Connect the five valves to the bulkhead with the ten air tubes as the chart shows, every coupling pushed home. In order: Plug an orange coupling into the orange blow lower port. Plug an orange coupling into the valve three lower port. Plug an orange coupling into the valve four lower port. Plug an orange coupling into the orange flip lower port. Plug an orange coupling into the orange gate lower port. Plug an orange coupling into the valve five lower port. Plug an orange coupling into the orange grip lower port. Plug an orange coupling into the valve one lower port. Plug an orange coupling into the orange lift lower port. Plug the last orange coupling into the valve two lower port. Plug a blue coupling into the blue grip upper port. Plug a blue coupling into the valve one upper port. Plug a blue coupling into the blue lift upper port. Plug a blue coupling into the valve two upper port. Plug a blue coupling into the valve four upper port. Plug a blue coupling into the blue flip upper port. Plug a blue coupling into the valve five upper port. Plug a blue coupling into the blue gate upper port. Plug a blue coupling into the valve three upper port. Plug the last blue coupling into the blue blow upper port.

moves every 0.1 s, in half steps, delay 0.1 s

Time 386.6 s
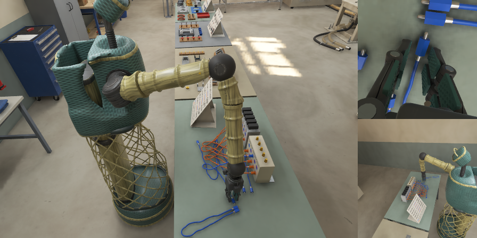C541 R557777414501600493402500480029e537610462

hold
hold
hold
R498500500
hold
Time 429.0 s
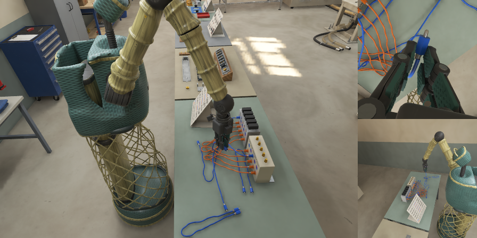C541 R538689435504600494415501447015e470532469

R461374486500484502500
R465388488500484502500
R468404492500484504500e431474561
R474434505500480502500e471486595
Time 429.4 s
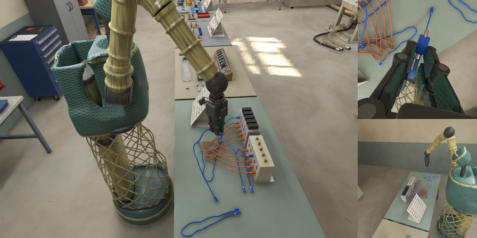C541 R529664432505600495422500437015e447524476

R485470527500474502500e492496584
R492520550498466502500e508502542
R497568562500460500500e524506497
R503596570502458500500e542510470
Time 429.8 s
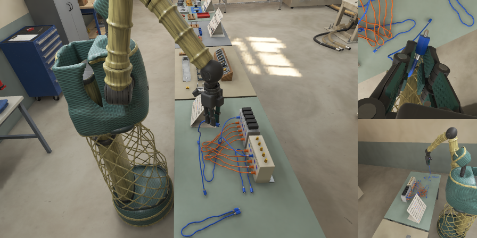C541 R526662440505600494438499422015e449524486

R506606576502456500500
R506608582500456498500
R506606584500456498500
R514604579502458498500
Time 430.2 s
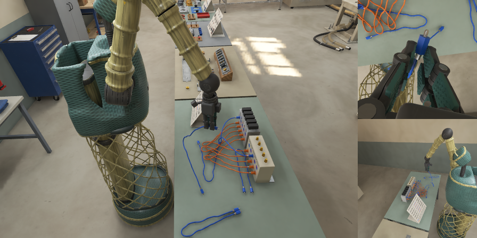C541 R527685456506600496466499406015e464529480

R529602570502464498500
R549598559502472500500
R572592552502482500500
R590584545502488498500
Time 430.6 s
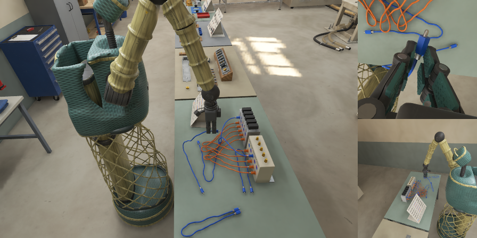C541 R535707470506600498490499400015e487541479

R600582539500492498500
R604580533500494498500
R606582533500494498500
R602580533500494496500
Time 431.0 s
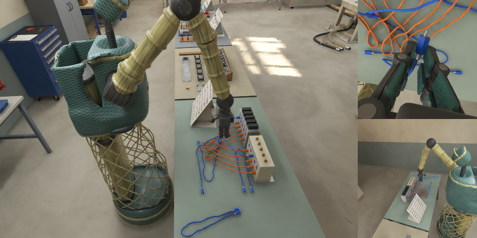C541 R556725478506600499497499400015e509559483

R598580533500496496500
R585580526500496498500
R567578519
R547568512
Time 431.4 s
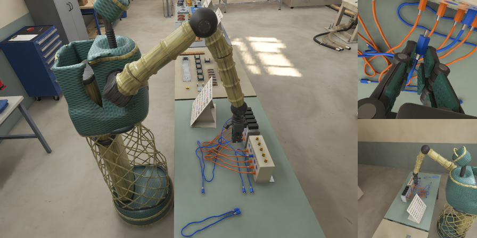C541 R575743485506600499501499400015e524578487

R528554505
R512534503500498496500
R504518500
R502506500
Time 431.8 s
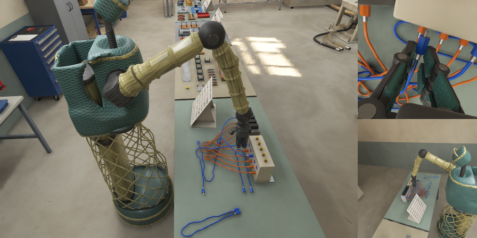C541 R581753486507600499502499400015e528586487

R502502500
hold
hold
hold
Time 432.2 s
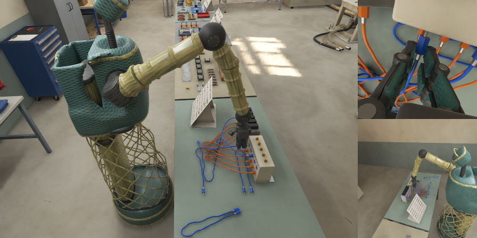C541 R581754486507600499502499400015e529586487

hold
R502500500500502502500
R506500500
R508498500500500500500
R508498500
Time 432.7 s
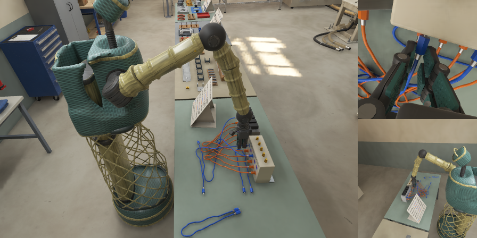C541 R582754486507600499501499400015e529587488

R510500500
R512500501
R514500499
R516500499
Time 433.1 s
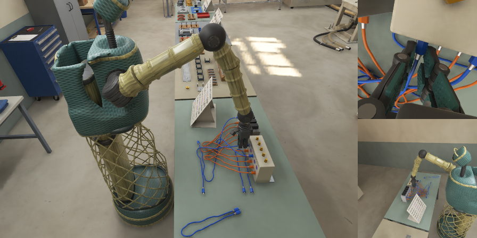C541 R583753486506600500502499400015e529588487

R518500499
R518502499
hold
R502500500500500500500
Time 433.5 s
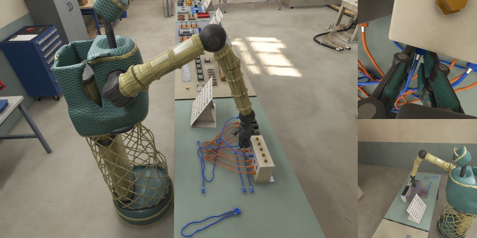C541 R585753486506600500502499400015e530588487

R502500500500500498500
hold
R502500500
hold
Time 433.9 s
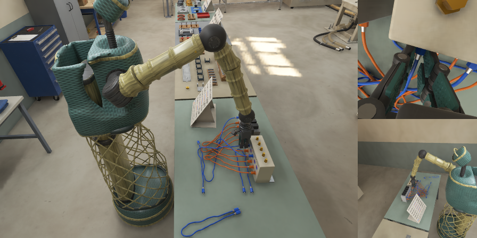C541 R585753486506600500502500400015e530588487

hold
R504500500
R506500500
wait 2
R502500500
R498500500
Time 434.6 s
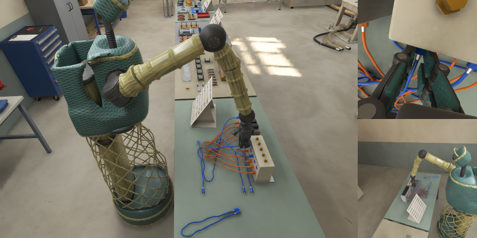C541 R585753486506600500502500400015e530588487

hold
hold
R498498500500500500514
R498498500500500500513
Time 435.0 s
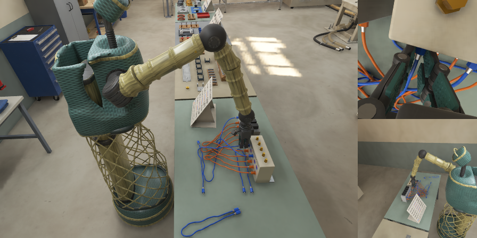C541 R585754486507600500502500400015e529588487

hold
hold
R498496502
R496490502
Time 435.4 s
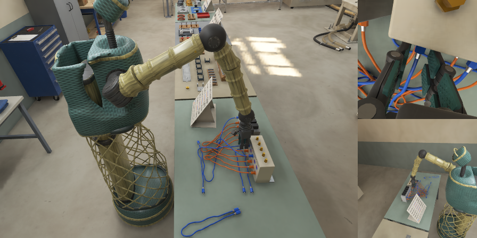C541 R584753486507600500502500400028e529587487

R490474498500504500500
R482452493500508500500
R469434486500518500500
R453426476500532500500
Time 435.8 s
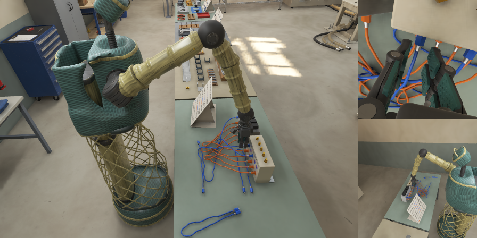C541 R582746485507600499497500400028e524579487

R440434461500544500500
R429452444500556502500
R417476432500562502500
R410496423500562502500
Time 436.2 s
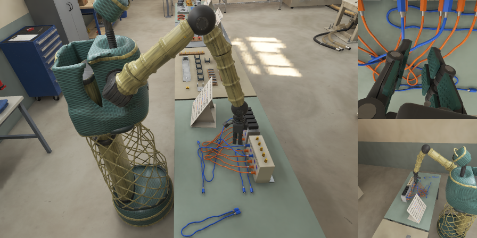C541 R568733475506600497462500408028e515566487

R406510419500562502500
R406516417498564500500
R402518417498564502500
R404516421500562502500
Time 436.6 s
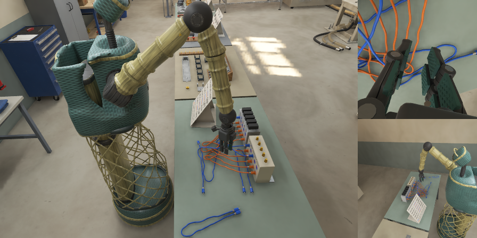C541 R547736457505600495424500435028e513564476

R404516421500560502500
R404516419498560502500
R408514423498556502500
R417512436500548500500
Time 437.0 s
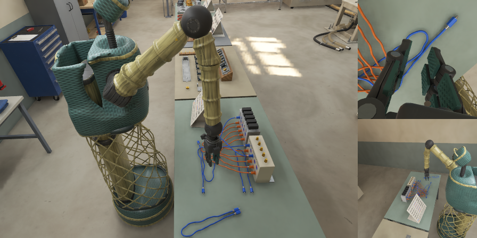C541 R527739440501600494403500476028e509564458

R436508451500536500500
R458506468498524502500
R479502485498514502500
R492500496
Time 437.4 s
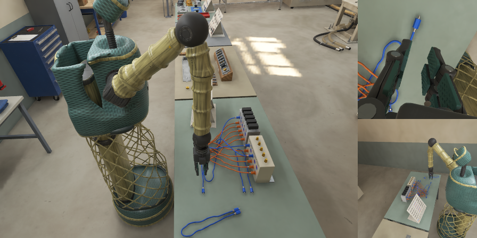C541 R514741430500600494400500500028e506565446

hold
hold
hold
R504512502
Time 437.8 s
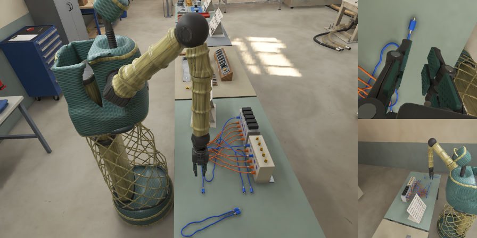C541 R514741429499600493400499501028e506565446

R506526502
R510548498500502500500
R514568497
R516580497500502500500
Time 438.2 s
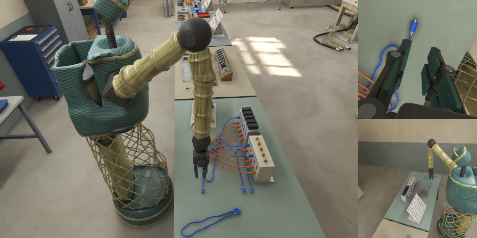C541 R516749430499600493400499502028e512574441

R516584497
R514582499500502498500
R508574498500502498500
R502562500
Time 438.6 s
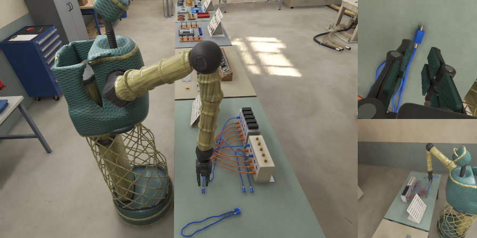C541 R519767429499600493400499504028e519592433

R500548500
R500532502
R500516502
R500504502
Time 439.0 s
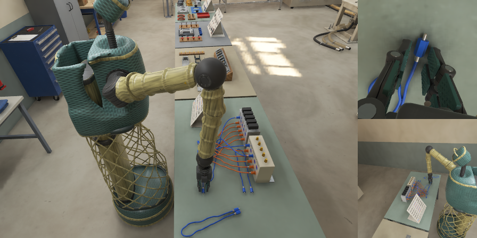C541 R520777429499600493400499504028e521599429

hold
hold
R500502502500500500472
hold
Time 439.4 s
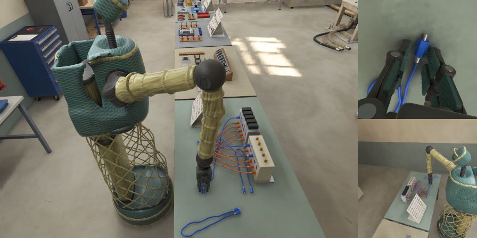C541 R520777429500600494400500504028e521599428

hold
R498500500
hold
hold
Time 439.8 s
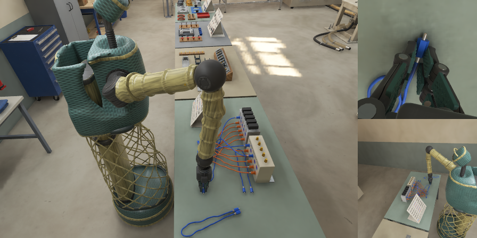C541 R520777429500600494400500504013e521600428

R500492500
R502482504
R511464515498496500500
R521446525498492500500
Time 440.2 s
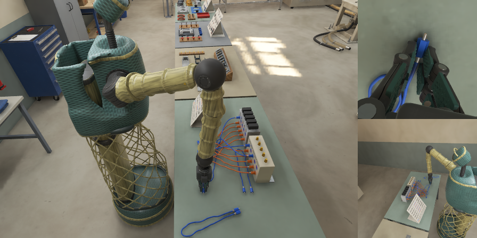C541 R520774429500600494400500503013e521596431

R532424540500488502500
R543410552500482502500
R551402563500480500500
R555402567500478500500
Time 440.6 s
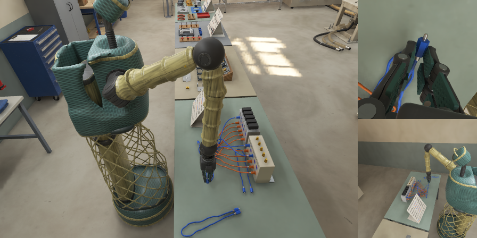C541 R528758438500600493400499492014e520578455

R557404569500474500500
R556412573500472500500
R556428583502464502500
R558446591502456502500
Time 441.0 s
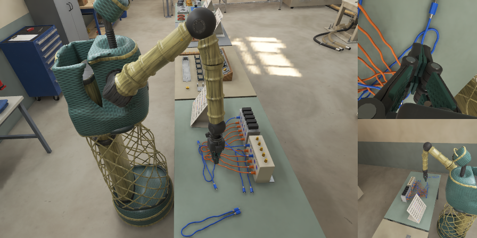C541 R539738454502600493404500473000e513564483

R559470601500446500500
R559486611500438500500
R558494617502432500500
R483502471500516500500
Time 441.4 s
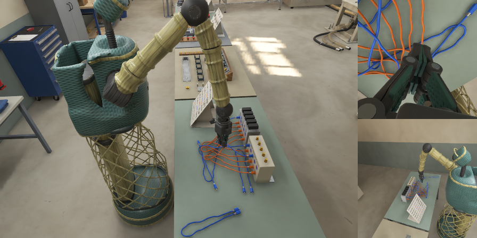C541 R552732476503600494424499435000e511563500

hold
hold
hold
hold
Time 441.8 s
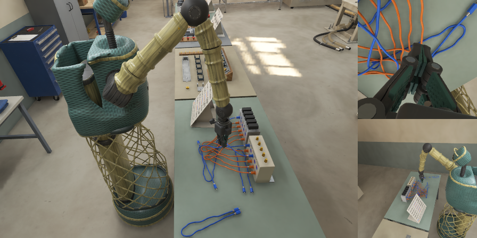C541 R548732469503600494416499446000e511562494

R500498508498502500528
hold
R498500494
hold
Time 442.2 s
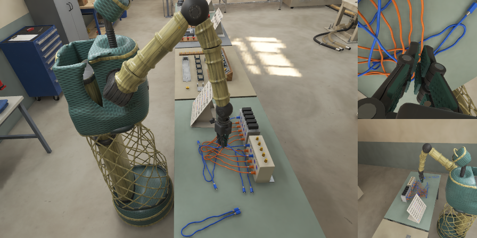C541 R548732470503600493415499447027e511562495

R498502498
R492502492500504500500
R483506473500508500500
R471512446500516500500
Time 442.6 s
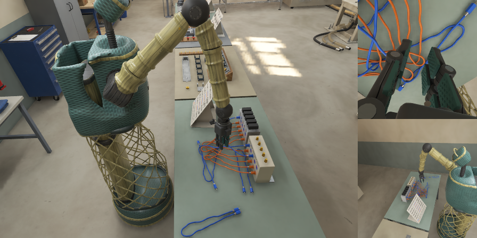C541 R547732468503600493414499449028e512563492

R462520424500522500500
R451524407500526500500
R447524403500528500500
R450522409498528500500
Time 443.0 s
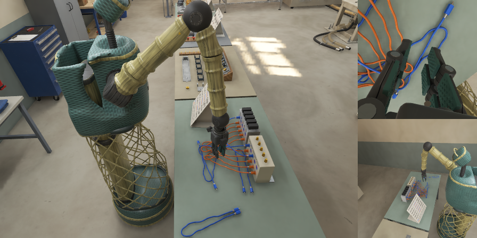C541 R539737450502600493407499464028e513565473

R458520426498524500500
R470514450498516500500
R483506473500508500500
R493500488
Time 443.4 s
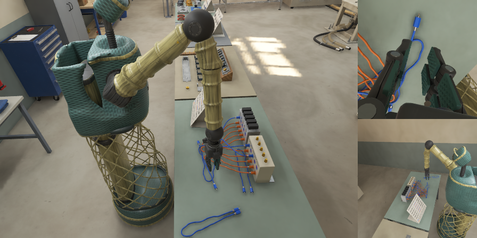C541 R531741436501600493402499478028e512567460

hold
hold
hold
hold
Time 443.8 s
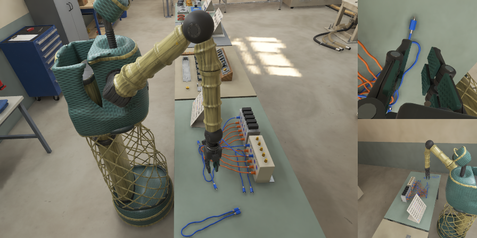C541 R530741435501600493402499479028e512567460

R504518500
R508538496
R514562491
R519580489500502500500
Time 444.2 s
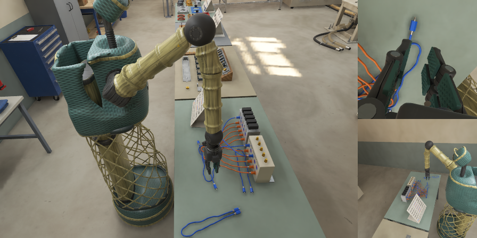C541 R532746435501600493402499479028e517574456

R519588489
R516584491
R510576495
R504568498
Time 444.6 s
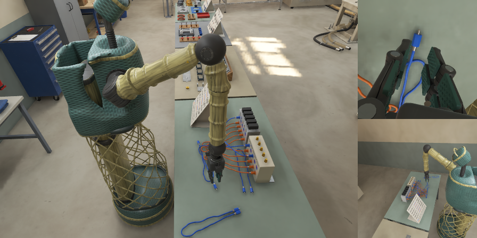C541 R536765432500600493402499480028e526591449

R500552502
R498536504
R498518510
R497506514
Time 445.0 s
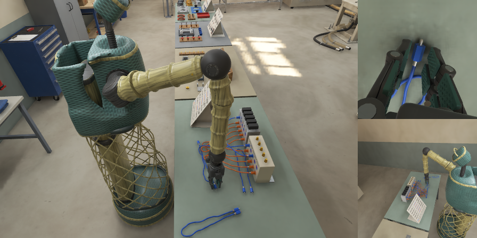C541 R536776433500600493402499480028e528599445

R497500514
R498500510
hold
hold
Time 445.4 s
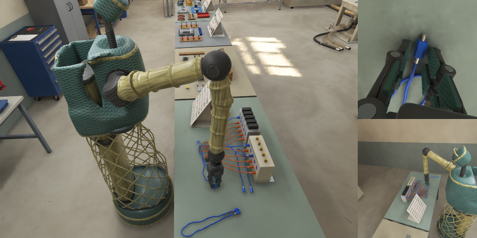C541 R536776435501600493402499480028e529599446

hold
R500500502500500500486
hold
hold
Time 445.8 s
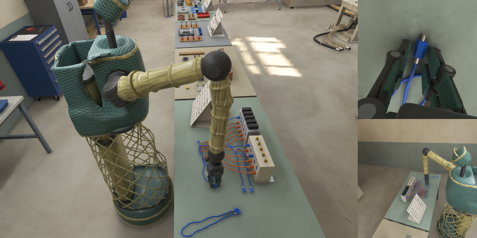C541 R536776435501600493402499480019e529599446

hold
hold
R498502502
hold
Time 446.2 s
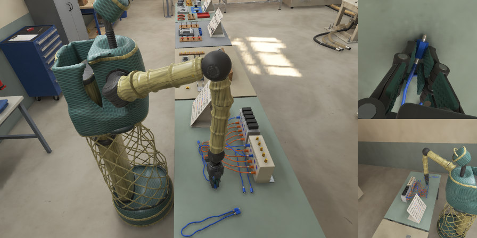C541 R536776435501600493402499480014e529600446

R500504500
R500506500
hold
R500506500
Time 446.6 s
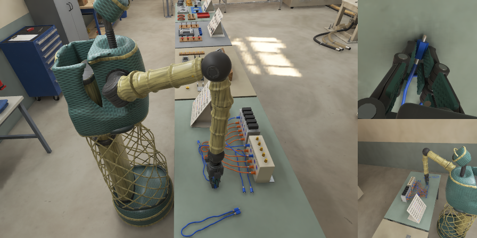C541 R536777435501600493402499480014e529600445

hold
hold
R500506500498500502493
R500506500498500502493
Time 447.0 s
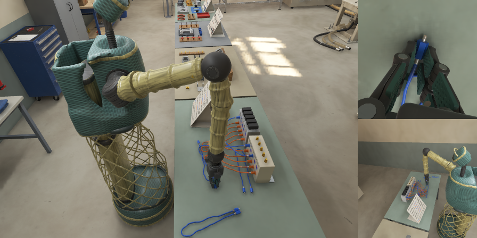C541 R536777435501600493402499480014e529600446

R500506502498500500493
hold
hold
hold
